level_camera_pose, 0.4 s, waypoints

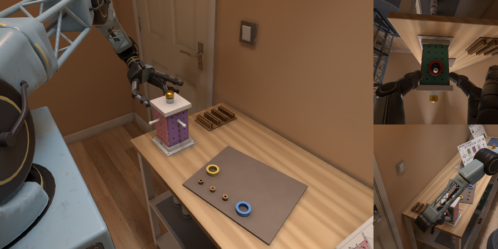R -142 498 906, 50 57 -65, 80 -2 60, 61, tips 0 -43 176, 30 122 159, 0 41 178, -30 124 157. Base. Camera 1474, -2 57 82, 100 3 0
R464624476550557435580498560061t500500500i500500500m500500500r500500500 B500500500

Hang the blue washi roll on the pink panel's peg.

R465607475535574443587497549062i500503497m500499500
